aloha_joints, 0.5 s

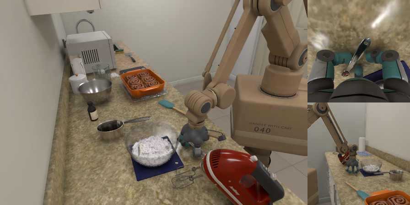R joints 40 49 152 -3 91 -1, 426 -352 10, -4 -3 -100, 77 -64 -1, 35, tips 0 -28 109, 24 14 109, -25 14 109. Torso joints 201. Camera 991 -296 559, -80 -31 -51, -32 95 -6
[0.704, 0.858, 2.657, -0.054, 1.583, -0.014, 0.26, 0.000, -0.028, 0.109, 0.024, 0.014, 0.109, -0.025, 0.014, 0.109, 0.201]

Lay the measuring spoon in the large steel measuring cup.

[0.704, 0.858, 2.657, -0.054, 1.583, -0.014, 0.14, 0.000, -0.018, 0.109, 0.016, 0.009, 0.112, -0.018, 0.011, 0.109, 0.201]
